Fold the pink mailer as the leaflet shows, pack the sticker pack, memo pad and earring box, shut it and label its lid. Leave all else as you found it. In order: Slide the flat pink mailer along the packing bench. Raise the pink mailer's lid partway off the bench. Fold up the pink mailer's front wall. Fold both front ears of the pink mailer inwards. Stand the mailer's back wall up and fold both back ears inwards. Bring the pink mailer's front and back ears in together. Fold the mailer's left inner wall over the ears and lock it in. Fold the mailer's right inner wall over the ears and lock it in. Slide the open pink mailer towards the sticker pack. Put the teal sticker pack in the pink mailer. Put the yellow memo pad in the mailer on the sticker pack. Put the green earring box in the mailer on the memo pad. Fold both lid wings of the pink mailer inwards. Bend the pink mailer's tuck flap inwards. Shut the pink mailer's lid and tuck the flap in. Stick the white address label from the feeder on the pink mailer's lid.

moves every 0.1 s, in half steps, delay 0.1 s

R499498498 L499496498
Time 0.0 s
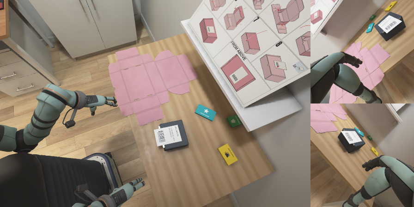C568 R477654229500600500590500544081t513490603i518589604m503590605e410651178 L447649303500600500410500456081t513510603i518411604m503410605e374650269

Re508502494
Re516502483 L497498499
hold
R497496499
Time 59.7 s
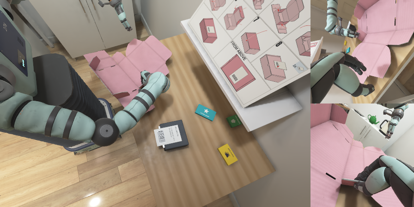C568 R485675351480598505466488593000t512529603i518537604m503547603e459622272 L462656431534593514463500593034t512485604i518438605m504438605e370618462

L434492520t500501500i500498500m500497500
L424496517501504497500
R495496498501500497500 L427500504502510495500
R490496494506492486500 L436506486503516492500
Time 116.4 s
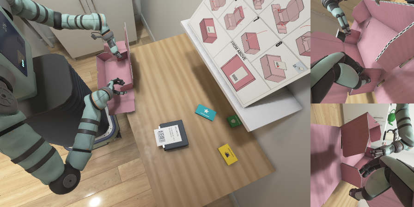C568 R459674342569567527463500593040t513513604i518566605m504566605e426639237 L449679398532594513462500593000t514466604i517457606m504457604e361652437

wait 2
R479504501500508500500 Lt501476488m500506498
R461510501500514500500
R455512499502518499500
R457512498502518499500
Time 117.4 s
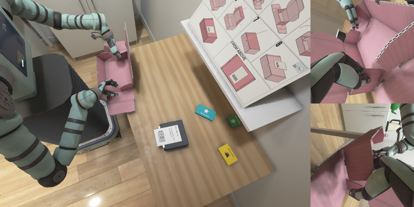C568 R448679341573567515480500598040t513513604i518566605m504566605e407652241 L449679398532594513462500593000t513466604i517457606m504457605e361652437

R512514506
R519506511
R521504512
R521506512
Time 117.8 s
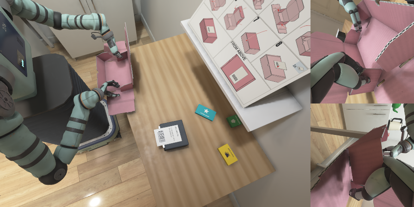C568 R450683343573567515480500598040t513513604i518566605m504566605e407653243 L449679398532594513462500593000t513466604i517457606m504457605e361652437

R519508513
R519510513
R521514512
R520514510
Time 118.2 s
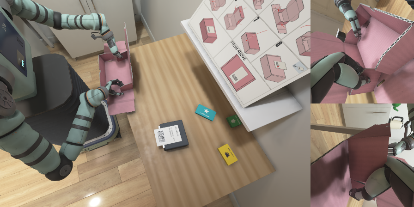C568 R455685346572567515480499598040t513513604i518566605m504566605e411653246 L449679398532594513462500593000t513466604i517457606m504457605e361652437

R512510506
hold
Ri500497500m500497500
Ri500495500m500495500
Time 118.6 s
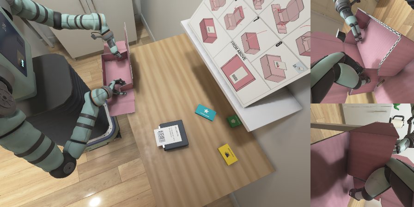C568 R458687347572568515480499598041t513513604i518566605m504566605e414653248 L449679398532594513462500593000t513466604i517457606m504457605e361652437

Ri500495500m500495500
Ri500495500m500495500
Ri500495500m500495500
Ri500495500m500495500
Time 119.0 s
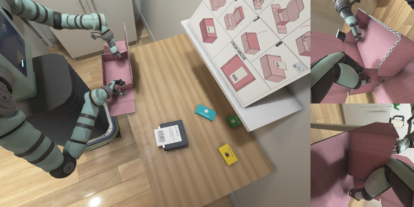C568 R458687347572568515480499598035t513513604i518560605m504560605e414653248 L449679398532594513462500593000t513466604i517457606m504457605e361652437

Ri500495500m500495500
Ri500495500m500495500
Ri500495500m500495500
Ri500495500m500495500
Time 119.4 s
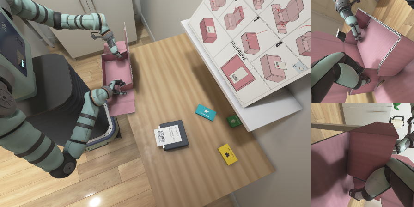C568 R458687347572568515480499598029t513513604i518555605m504554605e414653248 L449679398532594513462500593000t513466604i517457606m504457605e361652437

Ri500495500m500495500
Ri500495500m500495500
Ri500494500m500495500
Ri500494500m500495500
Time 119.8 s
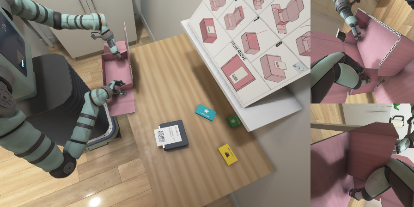C568 R458687347572568515480499598024t513513604i518549606m504548605e414653248 L449679398532594513462500593000t513466604i517457606m504457605e361652437

Rt500503500i500495500
Rt500510499i499496498m500499499
Rt501519497i499492495m500497497
Rt502526493i499488492m500494496 Lm500507496
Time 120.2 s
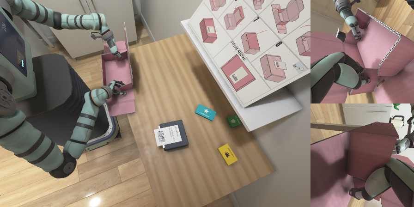C568 R458687347572568515480499598016t513515604i518542605m504544605e414653248 L449679398532594513462500593000t513466604i517457606m504457605e361652437

Rt502522493i499490494
Rt502519493i499488495m500493497
Ri499486495m501493498
Ri498486494
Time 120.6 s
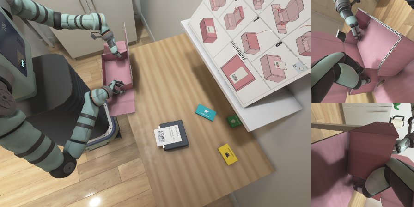C568 R458687347572568515480499598000t514528602i518538602m503540603e414653248 L449679398532594513462500593000t513466604i517457606m504457605e361652437

Rt502519493
Rt502521492
hold
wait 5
R504498498
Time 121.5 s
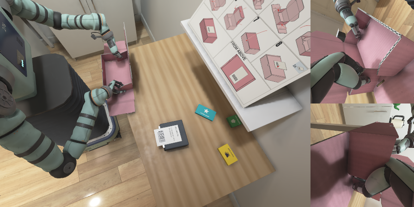C568 R458687347572568515480499598000t513526603i517536603m506538603e414653248 L449679398532594513462500593000t513466604i517457606m504457605e361652437

R506496499500498496500 L500498500
R513496500500494496500 L501498502
R521498501501490497500
R523498502501490497500 L499498503
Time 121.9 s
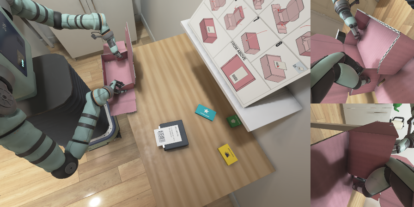C568 R460686347571568517477500597000t513526603i517536603m506538603e416652247 L449679398532594513462500593000t513466604i517457606m504457605e361652437

R523498502501490497500 L500498504
R521498503501488497500
R521498503501490497500t503521492m498494497 L501500502
R521500503501490497500
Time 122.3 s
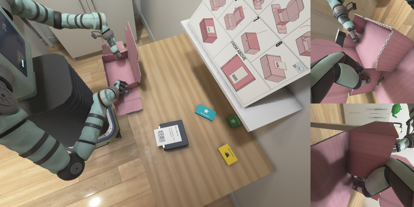C568 R465686348570567523469500595000t513526603i517536603m506538603e425647246 L449679399532594513462500593000t513466604i517457606m504457605e361652437

R520500504501490497500 L501500502
R516502501501492497500m501496497
R509506500
R504506500
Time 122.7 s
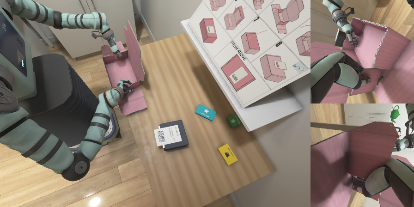C568 R468686349568567528463500593000t514526603i517536603m503539604e432642247 L450679399532594513462500593000t513466604i517457606m504457605e362652437

hold
hold
Lt500488495i500510496m500503498
Lt499500500i500501500m500501500
Lt500501500i500499500m500499500
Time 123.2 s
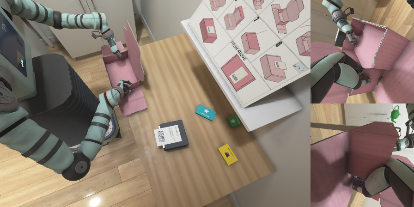C568 R468687349568568527463500593000t514526603i517536603m503538603e433642247 L449679399532594513462500593000t513467604i517457606m504457605e362652437

Lt500501500i499498500m500498500
L500500500t500501500i500497500m500497500
Lt500501500i500493501m500497500
Lt500508499i500486499m500491500
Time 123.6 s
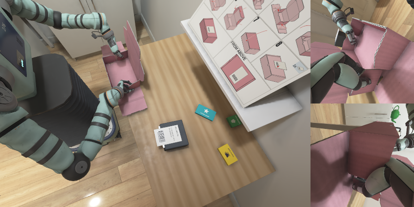C568 R468686349568568527463500593000t514526603i517536603m503538603e433642247 L449679399532594513462500593002t513470604i517456606m505455605e362652437

Lt500515499i500480498m500488500
Lt500518500i500481498m499484500
Lt500511500i500488499m499486500
hold
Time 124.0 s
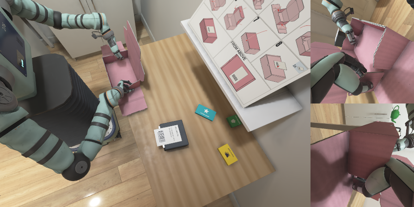C568 R468686349568568527463500593000t514526603i517536603m503538603e432642247 L450679399532594513462500593028t513482604i517439605m504443605e362652437

Lt500501500
hold
hold
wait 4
R502506499 L499490498
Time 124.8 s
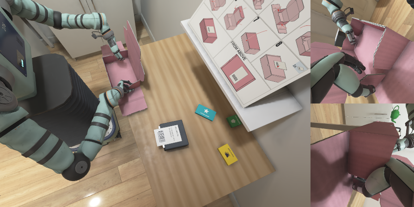C568 R468686349568568527463500593000t514526603i517536603m503538603e432642247 L449679399532594513462500593040t513487604i517434605m504434605e362652437

L496474500
L487460504497498499500t500506500i500494500m500494500
L475452508492494497500t500508500i500492500m500492500e479494517
L452462516480488496500e441502511
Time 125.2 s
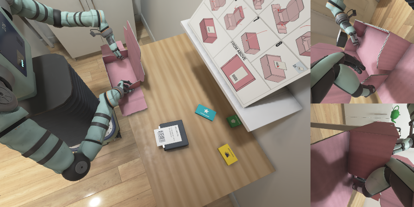C568 R468687349568568527463500593000t514526603i517536603m503538603e433642247 L448674399532594513462501592042t513488604i517433605m504433605e361650439

L426484527468482493500e390512502
L408502535458476491500e354514483
L399512539453472489500e340508463
L401516539455472489500e344500442
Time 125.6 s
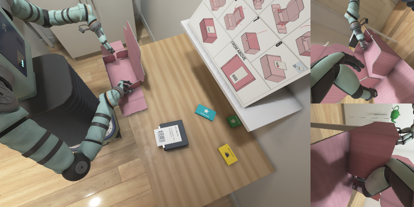C568 R468687349568568527463500593000t514526603i517536603m503538603e433642247 L433670404537593496451523584056t513495604i517427605m504426605e339652439

L403522533458472487500e358496422
L412534529468470480500e380498398
L425548525480468472500e406504372
L438564519493468468500e443510352
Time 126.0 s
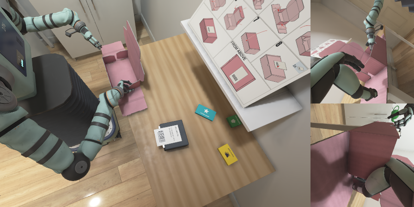C568 R468687349568568527463500593000t513526603i517536603m503538603e433642247 L413675411550583477440553560056t513495604i517427605m504426605e308652423

L450582515508466461500e479516346
L460592510517464456500e506514369
L466596507521464457500e527516403
L476588509521466461500e545520432
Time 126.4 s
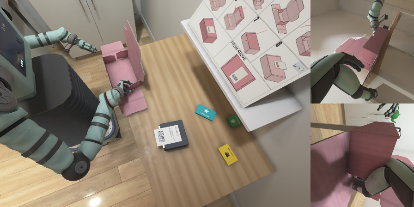C568 R468687349568568527463500593000t513526603i517536603m503538603e433642247 L402691415577564495445569547056t513495604i517427605m504426605e302654392

L489570510517474472500
L504550509512484483500
L519530511505492493500
L520514508
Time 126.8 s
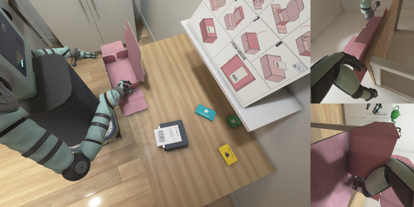C568 R468687349568568527463500593000t513526603i517536603m503538603e433642247 L399707418588543518454576546056t513495604i517427605m504426605e313659382

hold
hold
Rt502521492i499487493
hold
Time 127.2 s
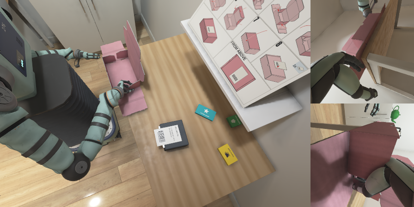C568 R468687349568568527463500593000t513526603i517536603m503538603e433642247 L402709419588542520453576546056t513495604i517427605m504426605e316661383

hold
L501498502
hold
L503498501
hold
L500498500
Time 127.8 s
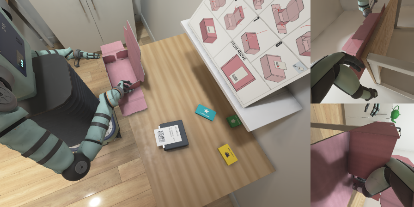C568 R468687349568568527463500593000t513526603i517535603m503538603e433642247 L402709420588543519453576546056t513495604i517427605m504426605e316661384

hold
L504498503
L525498510
L547498520
L558498523
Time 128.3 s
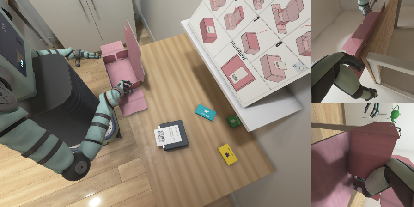C568 R468687349568568527463500593000t513526603i517535603m503538603e433642247 L404709421588543519453576546056t513495604i517427605m504426605e317662385

L557494522498500501500
L544484519
L532474516499502498500
L518460509501506497500
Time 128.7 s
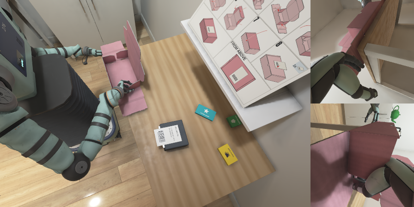C568 R468687349568568527463500593000t513526603i517535603m503538603e433642247 L416708426588543519453576545056t513495604i517427605m504426605e325664389

L506450504501508497500
L500446504500508496500e474492515
L500446504500508496500
R501504502 L502448499500510496500
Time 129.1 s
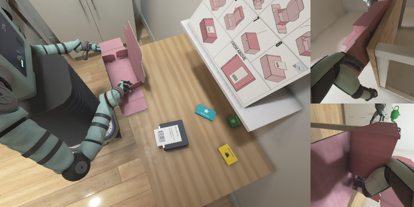C568 R468687349568568528463500593000t513526603i517535603m503538603e433641247 L419698427590541514458577548056t513495604i517427605m504426605e322663393

L505450493500512496500
L510452484499514494500
L512454479498516492500
Ri499487492m500498499 L514454478500518491500
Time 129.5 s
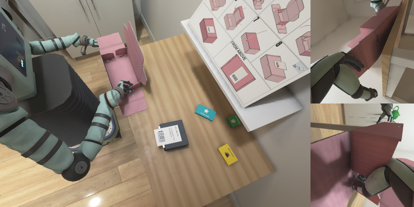C568 R468687349568568528463499593000t514526603i517536603m504537603e433642247 L420687425592538506465578551056t513495604i517427605m504426605e318662396

L516454477501518493500
L515458475500516496500
L517462470500516500500m500500501
Rm501500500 L518464463501516506500e495496527
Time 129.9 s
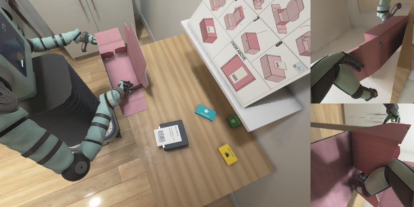C568 R468687349568567528463499593000t515526603i517536603m503537602e432642247 L423677419594534494475580555056t513495604i517427605m504427605e318662400

L518468458501516511500t500498500i500501500e492494530
L518472458501514511500i500502501m500502500
Rt499520492m500496498 L518474458501514511500i500502500
L519480460502514513500
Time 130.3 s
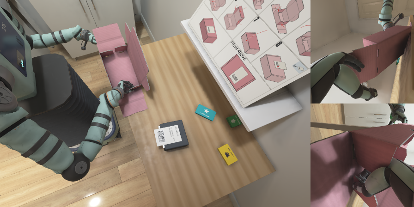C568 R468687349568567529462499593000t515526603i517537604m504537602e432642246 L427671410590540483477578558054t513494604i517427605m503427606e318661406

L519486462501512511500t500497500i500502500m500503499
L518490463501510511500t500496500m500502499
Rm501499500 L516494464503510510500t500490500i500506500m500503499
L509496478t500485498i500510499m500505499
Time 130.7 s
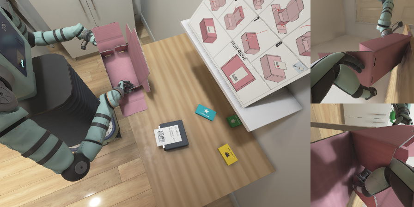C568 R469687349568567529462499593000t515526603i517537603m503535602e432642246 L431668401584547475475575561048t513491604i517430605m503431605e320661411

Lt500501500i501500500m500499501
L501498497i501495500m501496501
L501498497i501492501
Lm501496500
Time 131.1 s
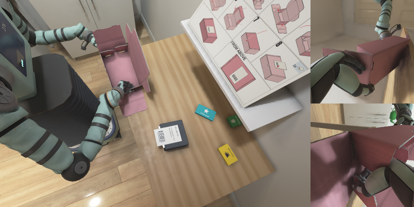C568 R468687349568567529462499593000t515526603i517537603m505536603e432642246 L432668399583549474475575562039t513486604i517435605m503434605e321661413

Rt497520492i498485491m499498498 Li501494500m501496500
L500500500i502494500
L496504511501498497500i502494500
R500504500496502497500 L491506522500494496500
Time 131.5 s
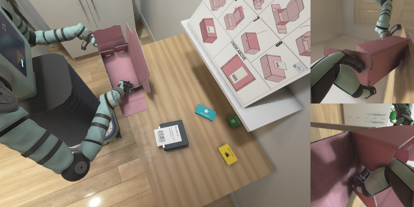C568 R468687349568567529462498593000t515526603i517537603m504535602e432642246 L432668399583549473475575562046t513490604i517433605m504430605e321661413

R500504500491502495500 L489508528499494494500m500499501
R499502503487502495500 L488510530499494494500
R499502503486502494500 L488510530500494496500i499501500
R499502503486502494500 L488508530502492495500i499503500m499500500
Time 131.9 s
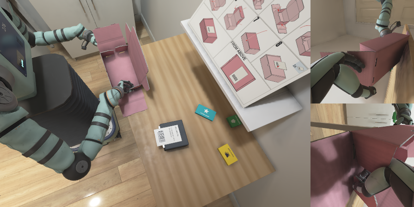C568 R468687349569567526462503592000t515526603i517537603m503535601e433642247 L430670405586546476476576560049t513490604i519428605m504430606e320661410

R499502503486502494500 L488508530501492493500
R498502501486502494500 L487508528499494494500
R498502501486500494500 L487510528499494494500i500501500m500501499
R498502501486500494500 L487510528499494494500t500501500i500499500m500499499
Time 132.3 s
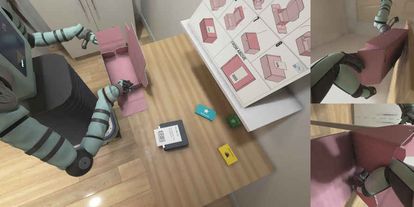C568 R468687350572567519463514592000t515526603i517537603m503535602e434643250 L428672412589542481477577559048t513490604i518430605m503430606e319661409

R498502501486502494500t496520492m501499500 L488508530500494496500
R498502501486502494500 L488508530500494496500t500502500m500497500
R498502501486500494500 L489508528499494494500
R498502501488500493500 L490508525499494494500
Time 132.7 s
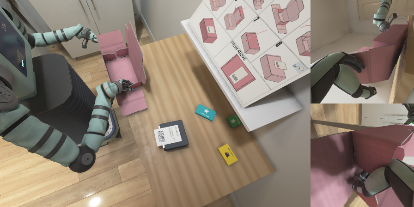C568 R468687350575565513464524590000t514526603i517537603m504536602e436643253 L425675419591538484477578558049t513491604i518430605m503430605e319661408

Rm500499500 L494504514501496497500
L497500504
hold
hold
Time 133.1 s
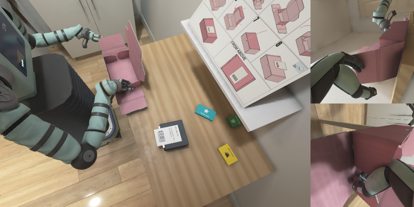C568 R468687351576564509464530588000t514526603i517536603m505536603e436644255 L424676422593535487478579557050t513492604i518430605m503429605e320662407

hold
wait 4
L506486484501502502500m501500500
L514476469500506504500
R499500498499500498500 L516474464501506506500e496498511
